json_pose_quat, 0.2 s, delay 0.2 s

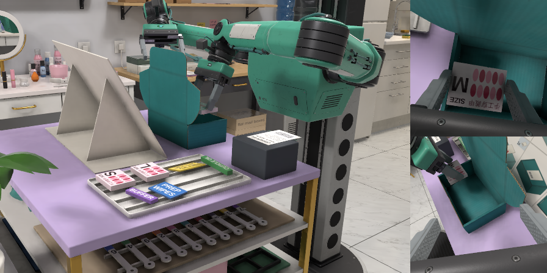R 461 -208 217, 29 73 -62, 93 -38 -1, 110. L 482 23 112, 45 1 -89, 1 -100 0, 74. Base. Camera 1220 1018 406, -58 -76 -30, -80 60 3
{"right": {"position": [0.461, -0.208, 0.217], "rotation": [0.246, -0.747, -0.500, -0.361], "gripper": 0.110}, "left": {"position": [0.482, 0.023, 0.112], "rotation": [0.004, -0.972, -0.005, -0.234], "gripper": 0.074}, "base": [0.000, 0.000, 0.000]}

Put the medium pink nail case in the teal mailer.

{"right": {"position": [0.461, -0.208, 0.218], "rotation": [0.246, -0.747, -0.501, -0.362]}, "left": {"position": [0.499, -0.065, 0.093], "rotation": [0.000, -0.971, 0.000, -0.238], "gripper": 0.064}}
